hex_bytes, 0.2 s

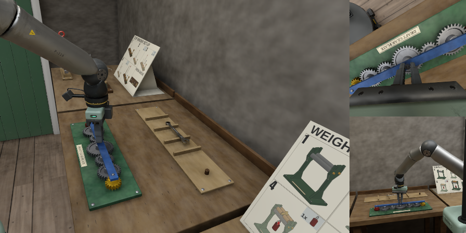R -220 429 686, 0 100 0, -9 0 100, 12. Base. Camera 496, 3 44 90, 100 -7 0

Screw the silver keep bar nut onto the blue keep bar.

7FC7FD8038017FBD3EEDB800800800
